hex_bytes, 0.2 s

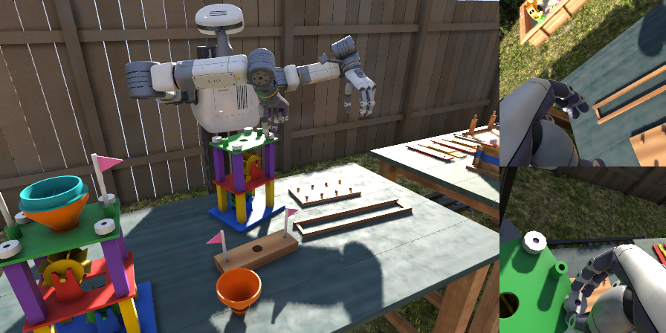R 51 253 854, 0 100 0, 38 0 93, 24, tips 15 26 124, 24 63 126, 7 65 126, -10 40 66, -22 40 59. L 357 227 980, 0 100 0, -39 0 92, 60, tips 15 -9 124, 24 -84 125, 6 -84 125, -10 -40 66, -22 -40 59. Base. Camera 529, -1 40 92, 100 4 0

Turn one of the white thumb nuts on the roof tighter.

8018038257FC80081AE9880D84E7EA7F68017F47F47F87EE800800800800800800800800800800800800603800800800800800800800800800800800800800800800800800800
